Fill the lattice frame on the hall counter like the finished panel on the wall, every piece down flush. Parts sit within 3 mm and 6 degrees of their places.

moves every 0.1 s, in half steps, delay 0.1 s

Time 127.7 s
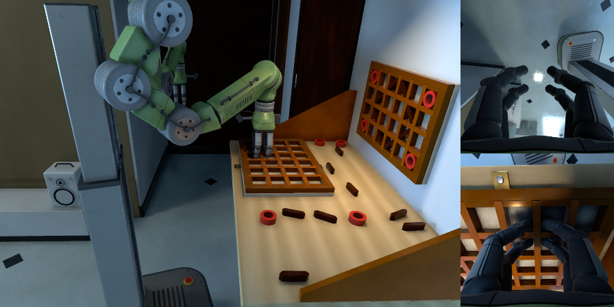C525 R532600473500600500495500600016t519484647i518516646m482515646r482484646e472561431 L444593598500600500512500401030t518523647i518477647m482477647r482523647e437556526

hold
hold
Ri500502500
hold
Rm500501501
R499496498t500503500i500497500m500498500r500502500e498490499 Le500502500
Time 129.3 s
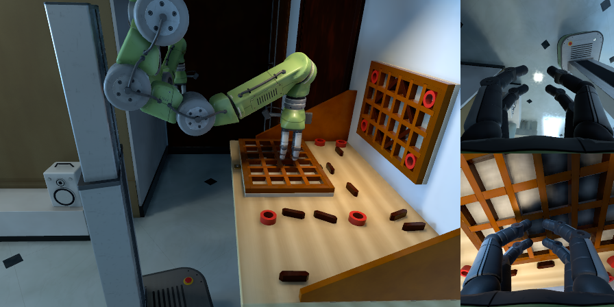C525 R553592453499600500515500599013t519485646i518515645m482515645r482485645e482554432 L444593598500600500512500401030t518523647i518477647m482477647r482523647e437557526

R538500405499520498500r500496502
R531498405499518498500
R524498403498518499500
R519500400498518501500
R515498399498516501500
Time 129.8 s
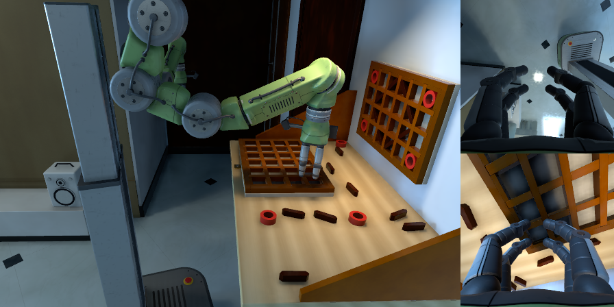C525 R562593427500600500533500595019t519482646i518517646m482518646r482482647e488554428 L444593598500600500512500401030t518523647i518477647m482477647r482523647e437557526

R509498401499516498500
R505500400499516498500
R501500401498514499500
R499502415498512499500
R497508436498510501500
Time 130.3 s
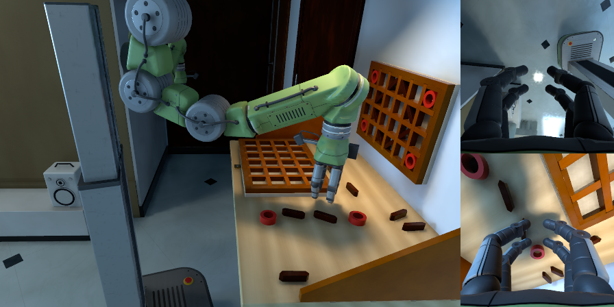C525 R564593400500600501546500589019t519482646i518518646m482518646r482482647e493553420 L444593598500600500512500401030t518523647i518477647m482477647r482523647e437557526

R498508467
R497506490
hold
hold
hold
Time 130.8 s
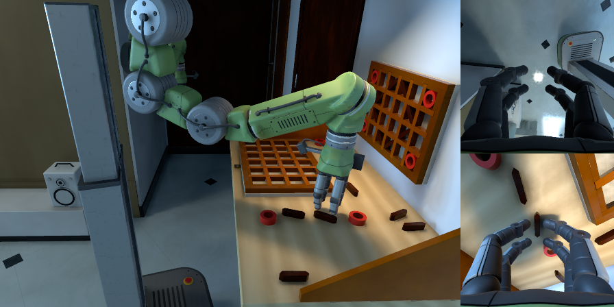C525 R564595394500600500549500587019t519482646i518518646m482518646r482482647e495553417 L444593598500600500512500401030t518523647i518477647m482477647r482523647e437557526

hold
R498502501
R498512501
R498524499
R498532499
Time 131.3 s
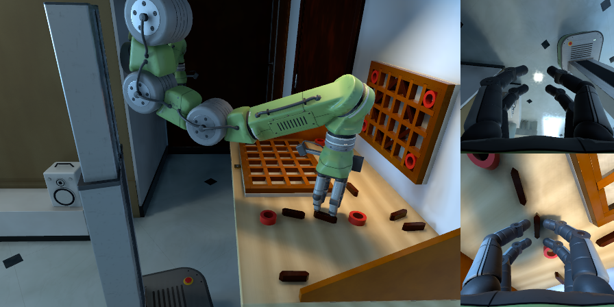C525 R564597394499600500549500587019t519482646i518518646m482518646r482482647e495554418 L444593598500600500512500401030t518523647i518477647m482477647r482523647e437557526

R498532499
R498520501
R498506501
hold
hold
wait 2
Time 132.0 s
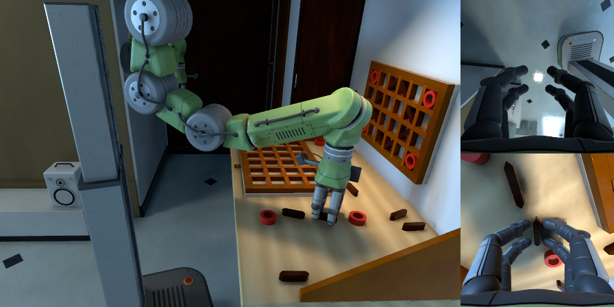C525 R564602394500600500549500587019t519482646i518518646m482518646r482482647e494558418 L444593598500600500512500401030t518523647i518477647m482477647r482523647e437557526

hold
R496498501
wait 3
R498496499t500505500i500496500m500496500r500506500 L498498499
hold
Ri500496500m500495500r500506500
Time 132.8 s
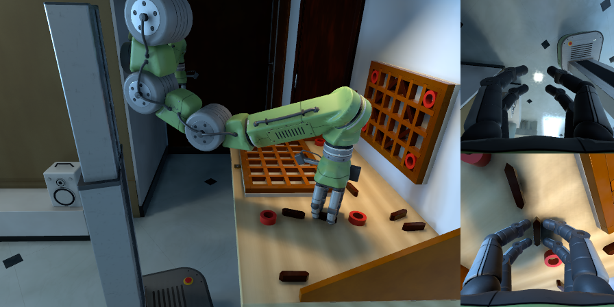C525 R564602394500600500549500587015t519485646i518516646m482516646r482484647e494558418 L444593598500600500512500401030t518523647i518477647m482477647r482523647e437557526

Rt500505500i500495500m500495500r500506499
Rm500495500r500506499
Rt500501500i500499500m500499500r500502500
Rt500503498i500494497m500494497r500507497
Rt500506497i500489495m500489495r500512495
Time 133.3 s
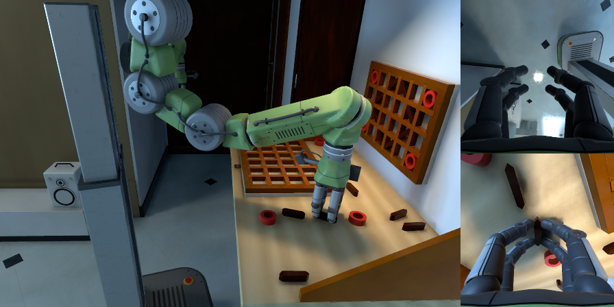C525 R564602394500600500549500587010t519488647i518514647m482513647r482488647e494558418 L444593598500600500512500401030t518523647i518477647m482477647r482523647e437557526

Rt500509496i500486494m500486494r500514494
Ri500488495
R498488501r500513494
R498468501
R499456511499502498500
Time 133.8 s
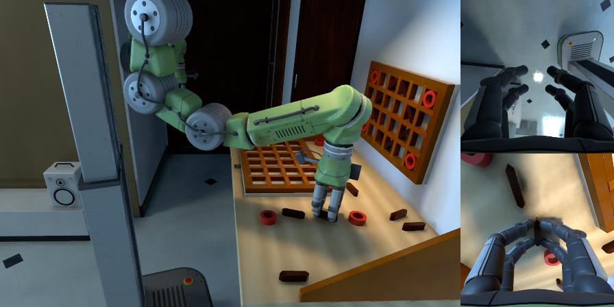C525 R564600394500600500549500587007t519489646i518512646m482512646r482489647e494557418 L444593598500600500512500401030t518523647i518477647m482477647r482523647e437557526

R498460528
R498472553500504500500e493478517
R497484578501508502500e487478525
R497492593502508501500e485488527
R498496595502508499500e489500526
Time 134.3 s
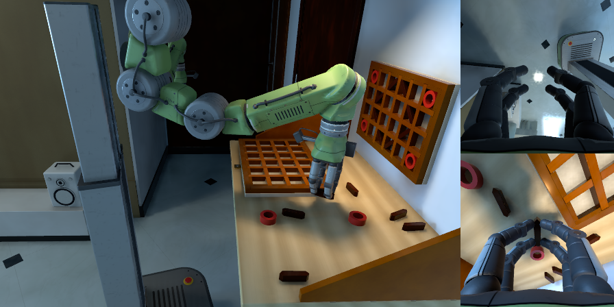C525 R564592408500600500553500585007t519489646i518512646m482512646r482489646e492552421 L444593598500600500512500401030t518523647i518477647m482477647r482523647e437556526

R497498593500508500500e493500523
R497500593500508500500e495496525
R498500595502510501500
R498498595502510501500
R499498592502508499500e505496524
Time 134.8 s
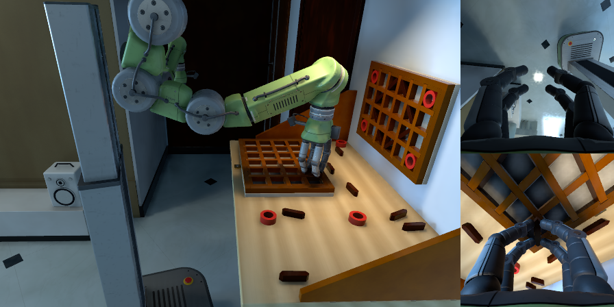C525 R564592434499600500559501580007t519489646i518512646m482512646r482489646e491551428 L444593598500600500512500401030t518523647i518477647m482477647r482523647e437556526

R499500592502508499500e508496525
R497500593502508499500e513500527
R497498593502508499500
R497500587502508499500
R499500571502506499500
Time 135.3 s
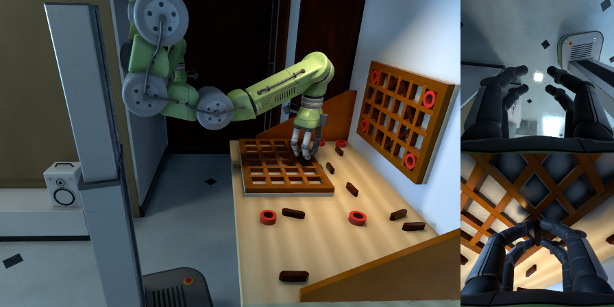C525 R564592457500600500565501576007t519489646i518512646m482512646r482489646e494551436 L444593598500600500512500401030t518523647i518477647m482477647r482523647e437557526

R498502549502504499500
R498504520
hold
hold
R499500496
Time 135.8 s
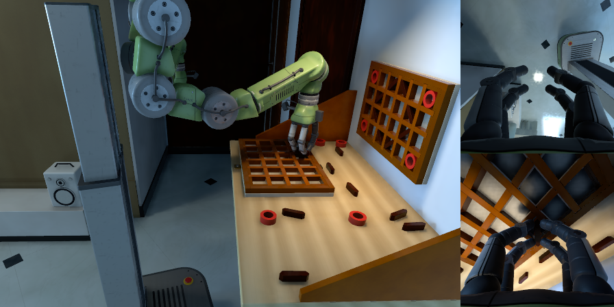C525 R564593469500600500568500574007t519489646i518512646m482512646r482489646e496552440 L444593598500600500512500401030t518523647i518477647m482477647r482523647e437557526

hold
hold
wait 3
R497500497 L498498499
hold
hold
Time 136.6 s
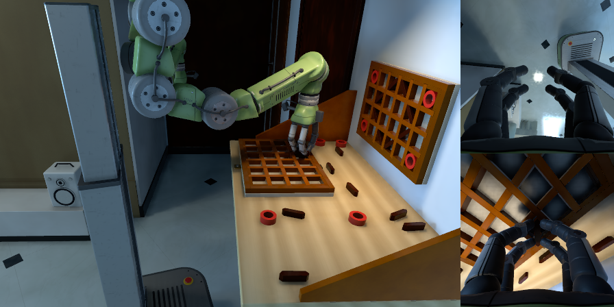C525 R564594468500600500567500574007t519489646i518512646m482512646r482489646e496553439 L444593598500600500512500401030t518523647i518477647m482477647r482523647e437557526

R499500498
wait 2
R497502497
R497506497500498500500
R497508497
R499506498
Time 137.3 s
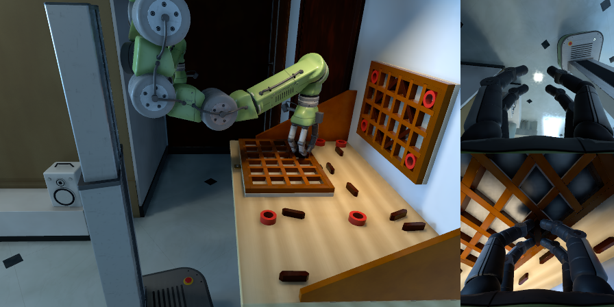C525 R564595468500600500567500574007t519489646i518512646m482512646r482489646e496553439 L444593598500600500512500401030t518523647i518477647m482477647r482523647e437557526

R499506498
R499508498
hold
R498500499
hold
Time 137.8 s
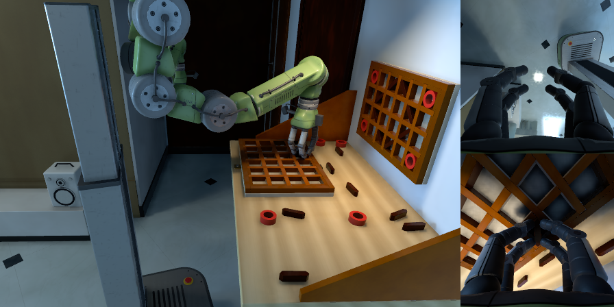C525 R564596468500600500567500574007t519489646i518512646m482512646r482489646e496554439 L444593598500600500512500401030t518523647i518477647m482477647r482523647e437557526

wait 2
Rt500506497i500491497m500490496r500509496
Rt500502499i500497499m500497499r500503499
Rt500499500i500501500m500501500r500499500
Rt500499500i500501500r500499500
Rt500498500i500502500m500502500r500498500
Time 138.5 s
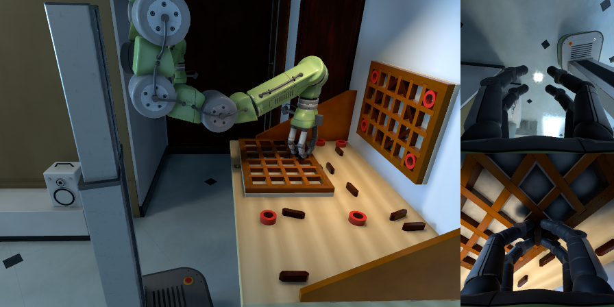C525 R564596468500600500567500574010t519488646i518513646m482513646r482488646e496554439 L444593598500600500512500401030t518523647i518477647m482477647r482523647e437557526

Rt500498500i500502500m500502500r500498500
Rt500494500i500506500m500506500r500493500
R499498498t500489500i500511500m500514500r500485500
Rt500489500i500512500m500516500r500483500
Ri500508500m500511500
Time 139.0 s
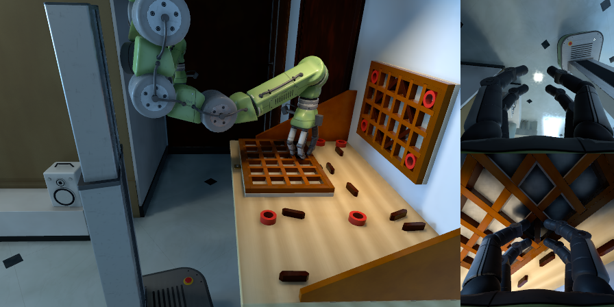C525 R564596468500600500567500574026t519479646i518521646m482522646r482479646e496554439 L444593598500600500512500401030t518523647i518477647m482477647r482523647e437557526

Ri500503500m500503500r500497500
Rm500498500r500502500
hold
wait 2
R509488481500508500500t500504500i500495500m500496500r500504500 L499502498
R524478461500518500500
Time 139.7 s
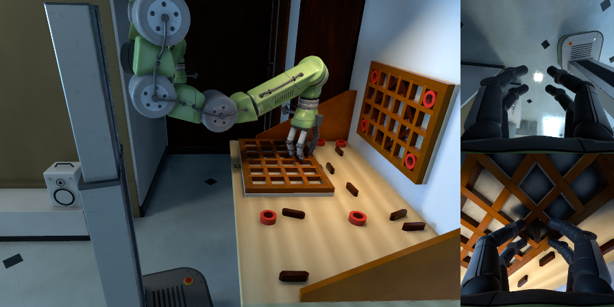C525 R564596468500600500567500574036t519474646i518526646m482526646r482474646e496554439 L444593598500600500512500401030t518523647i518477647m482477647r482523647e437557526

R537482443499526498500t500504500m500496500r500504500
R543492428500532500500t500504500i500495500m500496500r500504500
R545496423500534500500t500504500m500496500r500504500
R548498425500534500500m500496500r500504500
R546498425499534498500t500502499i500496499m500496499r500504499 L498498499
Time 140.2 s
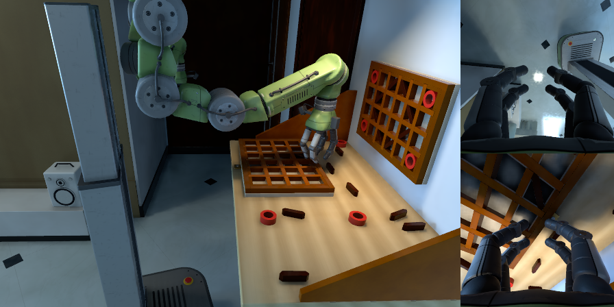C525 R574593453500600501583500556023t519480646i518519646m482521646r482479646e502552435 L444593598500600500512500401030t518523647i518477647m482477647r482523647e437557526

R546498425498534499500t500501500i500499500m500499500r500501500
R546498425498534499500t500502500i500497500m500498500r500502500
R545500428500532500500t500505499i500493498m500494498r500506498
R537504436500528500500t500500501i500501501m500500501r500500501
R530506449499522498500t500498501i500503501
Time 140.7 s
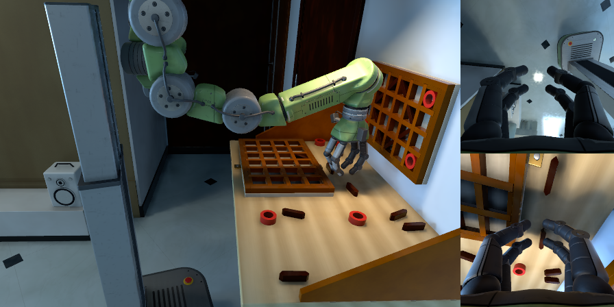C525 R587593433499600500596501527015t519484646i518515646m482517646r482483646e513551429 L444593598500600500512500401030t518523647i518477647m482477647r482523647e437557526

R516506472499514498500
R503504491i500502500
hold
hold
hold
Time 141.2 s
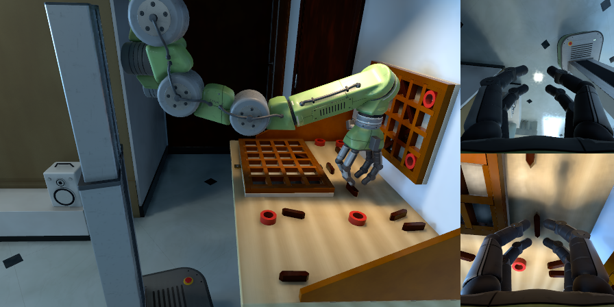C525 R592595426500600500599500516020t519482647i518518647m482518647r482482647e517551426 L444593598500600500512500401030t518523647i518477647m482477647r482523647e437557526

hold
hold
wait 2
R498496501
hold
hold
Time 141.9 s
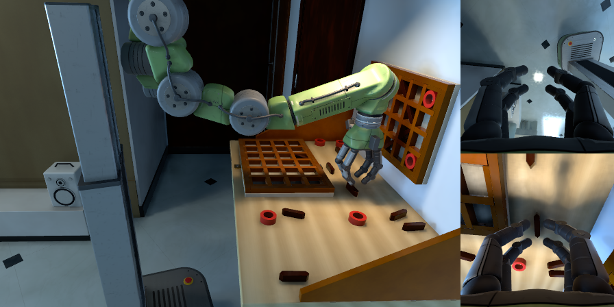C525 R592595426500600500599500516020t519482647i518518647m482518647r482482647e517551426 L444593598500600500512500401030t518523647i518477647m482477647r482523647e437557526

hold
R498512501
R498526501499498498500
R498534499
R498532499
R498518499500500500500
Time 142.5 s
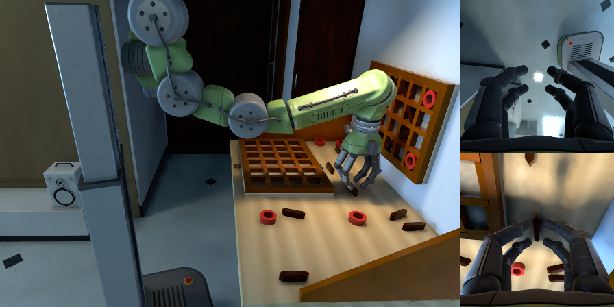C525 R592599426500600500599500517020t519482647i518518647m482518647r482482647e516553426 L444593598500600500512500401030t518523647i518477647m482477647r482523647e437557526

hold
hold
Rt500503500i500497500m500497500r500503500
Rt500506500i500495500m500495500r500506500
Rm500495500
Rt500506500i500495500m500494500r500506500
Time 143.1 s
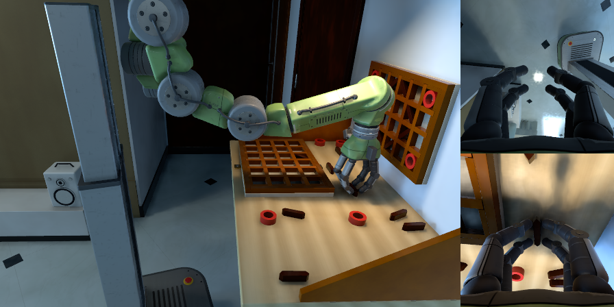C525 R592602426500600500599500517013t519486647i518515647m482515647r482486647e516555426 L444593598500600500512500401030t518523647i518477647m482477647r482523647e437557526

Rt500506500i500495500m500494500r500506500
Rt500502499i500497499m500497499r500504499
Rt500505497i500492496m500492496r500508496
Rt500508495i500487493m500487493r500513493
R498496501t500509495i500487494m500486493r500514493
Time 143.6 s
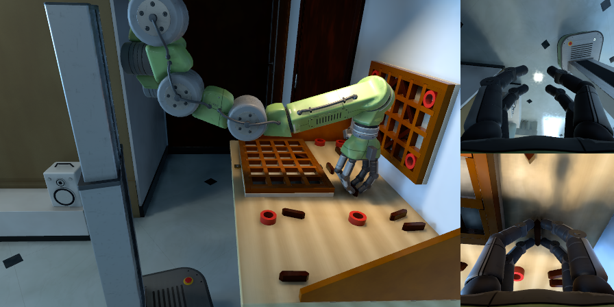C525 R592602426500600500599500517008t519489647i518513646m482512647r482488647e516555426 L444593598500600500512500401030t518523647i518477647m482477647r482523647e437557526

R498478501t500509496m500487494
R497460503
R496456520500496500500
R491464540500490500500
R485478565500484500500
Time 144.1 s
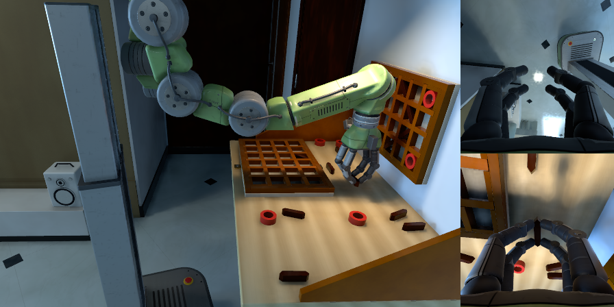C525 R592594429501600500598499519007t519489646i518512646m482512646r482489646e517552427 L444593598500600500512500401030t518523647i518477647m482477647r482523647e437557526

R476490585500480500500
R463496589500476500500
R450498582501474502500
R434498571501474502500 L498498499
R423498555500474500500e439502513
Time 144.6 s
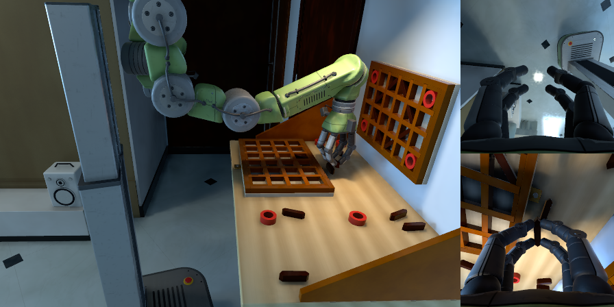C525 R582592451500600499592500539007t519489646i518512646m482512646r482489646e511552435 L444593598500600500512500401030t518523647i518477647m482477647r482523647e437557526

R413500537502474499500e427496501
R405500525502476501500e420492493
R402500514501478502500e419496487
R403500503501478502500
R404500494501480502500
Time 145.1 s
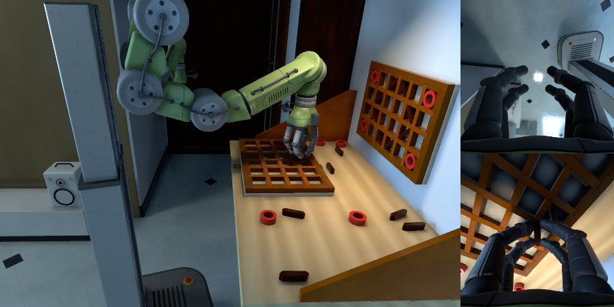C525 R558592459501600500581499559007t519489646i518512646m482512646r482489646e490552435 L444593598500600500512500401030t518523647i518477647m482477647r482523647e437557526

R404502488501482502500
R402502482499484502500
R406502479499484502500
R418502479501486502500
R435504480501490502500
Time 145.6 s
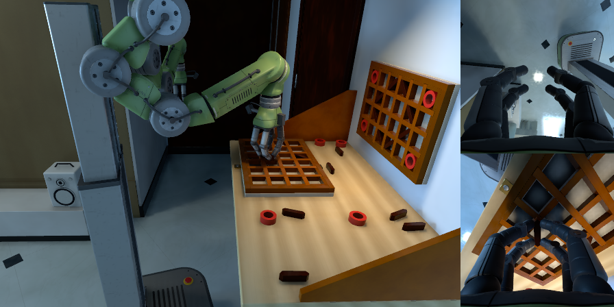C525 R532592456501600500570499572007t519489646i518512646m482512646r482489646e467553427 L444593598500600500512500401030t518523647i518477647m482477647r482523647e437557526

R462506486
R488506495
R499506498
R501504498499500502500
R499500498
